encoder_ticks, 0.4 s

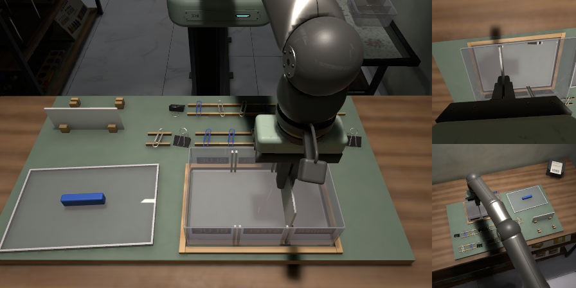R joints -11 65 2 38 -2 76 13, 746 146 101, 0 -1 -100, -1 -100 0, 2. Torso joints 517. Camera 1021 41 519, -64 0 -77, 0 100 0
1921,2792,2070,2480,2024,2918,2194,2,517

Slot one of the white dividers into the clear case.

1922,2828,2070,2475,2024,2893,2193,0,517
